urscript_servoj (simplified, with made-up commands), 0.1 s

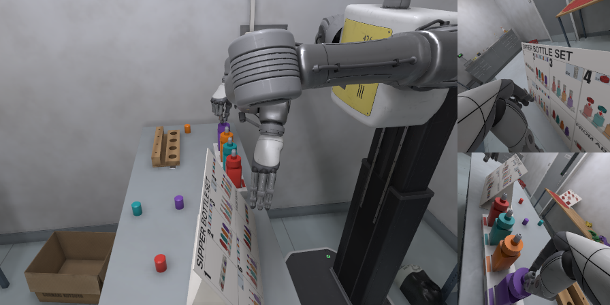R joints -12 56 4 129 70 -68 -18, 438 -397 177, 0 2 -100, 71 71 1, 4, tips 16 35 135, 17 63 136, 7 48 70, -11 46 62. L joints 89 34 -103 120 -105 99 -5, 414 139 209, 0 0 -100, -35 -94 0, 104, tips 9 10 133, 25 -112 135, 6 -113 135, -11 -113 131. Torso joints 856. Base. Camera 594 745 696, -13 -85 -51, -99 15 1
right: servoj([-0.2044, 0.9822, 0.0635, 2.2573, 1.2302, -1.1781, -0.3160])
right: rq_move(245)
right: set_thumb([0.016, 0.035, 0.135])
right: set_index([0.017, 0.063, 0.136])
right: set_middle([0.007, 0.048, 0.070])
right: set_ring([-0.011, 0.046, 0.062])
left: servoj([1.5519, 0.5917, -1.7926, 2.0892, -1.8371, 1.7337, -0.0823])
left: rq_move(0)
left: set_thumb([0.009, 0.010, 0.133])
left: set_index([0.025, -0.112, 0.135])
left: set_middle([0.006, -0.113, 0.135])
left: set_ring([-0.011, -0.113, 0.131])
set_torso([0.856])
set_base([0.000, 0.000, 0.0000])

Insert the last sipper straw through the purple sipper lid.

right: servoj([-0.2044, 0.9819, 0.0632, 2.2566, 1.2286, -1.1773, -0.3168])
right: rq_move(243)
right: set_thumb([0.016, 0.034, 0.135])
right: set_index([0.017, 0.064, 0.136])
right: set_middle([0.007, 0.047, 0.070])
right: set_ring([-0.011, 0.045, 0.063])
set_base([0.000, 0.000, 0.0003])
